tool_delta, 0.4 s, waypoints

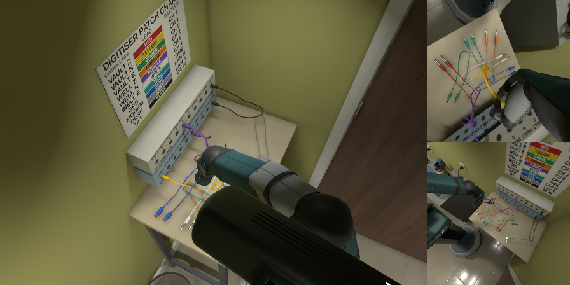R -61 899 538, -2 55 83, -42 75 -51, 2, tips 17 34 106, 19 56 109, 7 45 63. Base. Camera 2004, -3 82 57, 100 4 0

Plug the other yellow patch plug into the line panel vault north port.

R414534548494491487498t502516490i503482488m500500500 B500500500
